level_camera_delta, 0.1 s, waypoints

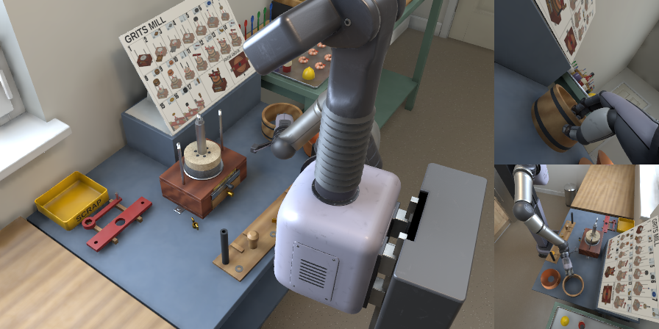R 101 979 1194, 6 82 57, 8 -58 81, 11, tips 13 26 104, 20 50 105, 5 49 105, -8 34 55. Base. Camera 1795, 0 69 73, 100 1 0

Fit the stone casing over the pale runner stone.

R500500500501500500493t499504500i500495500m500499500r500500500 B500500500
